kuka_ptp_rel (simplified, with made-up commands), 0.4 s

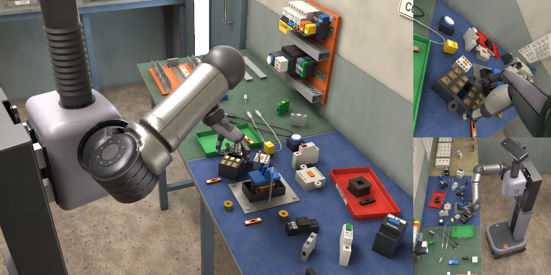R joints 117 -8 48 92 99 79 -33, 463 42 67, 0 0 -100, 51 -86 0, 72, tips 12 -3 105, 19 80 107, 5 82 105, -8 34 56. Torso joints 802. Base. Camera -148 -757 792, 46 70 -55, 83 -55 0

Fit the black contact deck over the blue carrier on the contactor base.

PTP_REL {A1 -2.47, A2 -1.11, A3 -1.46, A4 -1.02, A5 -1.36, A6 -1.25, A7 1.36}
GRIP(68.6)
SET_thumb({thumb_x 0.2, thumb_y 3.2, thumb_z -0.1})
SET_index({index_x 0.1, index_y 3.7, index_z -0.1})
SET_middle({middle_x -0.1, middle_y -1.7, middle_z 0.0})
